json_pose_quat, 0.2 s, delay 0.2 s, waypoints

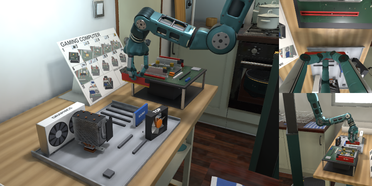R 439 -188 143, 1 0 -100, -47 88 0, 1, tips 0 -5 148, 6 3 152, -12 7 152. Base. Camera 434 757 488, -1 -91 -41, -100 1 0
{"arm": {"position": [0.439, -0.188, 0.143], "rotation": [0.004, -0.241, 0.970, 0.001], "gripper": 0.001, "thumb": [0.000, -0.005, 0.148], "index": [0.006, 0.003, 0.152], "middle": [-0.012, 0.007, 0.152]}, "base": [0.000, 0.000, 0.000]}

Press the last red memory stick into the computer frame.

{"arm": {"position": [0.406, -0.232, 0.171], "rotation": [0.003, -0.247, 0.969, -0.001], "gripper": 0.039, "thumb": [0.000, 0.018, 0.131], "index": [-0.029, -0.017, 0.115], "middle": [0.027, -0.016, 0.116]}, "base": [0.001, 0.000, 0.000]}
